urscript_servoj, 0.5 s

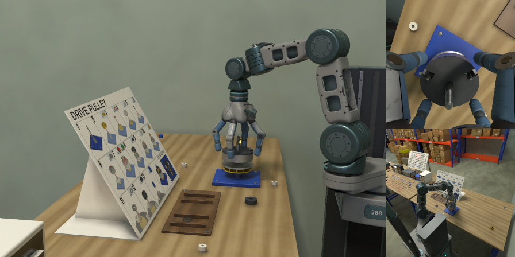R joints 44 72 7 105 1 68 -14, 27 -429 105, 0 0 -100, -21 -98 0, 111, tips 0 -65 157, 64 0 157, 0 65 157, -66 0 158. Torso joints 534. Base. Camera 1457 -275 473, -96 -20 -21, -21 98 1
servoj([0.7648, 1.2538, 0.1304, 1.8262, 0.0089, 1.1851, -0.2478])
rq_move(79)
set_thumb([0.000, -0.065, 0.157])
set_index([0.064, 0.000, 0.157])
set_middle([0.000, 0.065, 0.157])
set_ring([-0.066, 0.000, 0.158])
set_torso([0.534])
set_base([0.000, 0.000, 0.0000])

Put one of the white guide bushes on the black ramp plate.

servoj([0.7795, 1.2366, 0.1024, 1.7760, 0.0110, 1.2638, -0.2468])
set_index([0.066, 0.000, 0.157])
set_ring([-0.065, 0.000, 0.158])
set_base([0.000, 0.000, 0.0001])
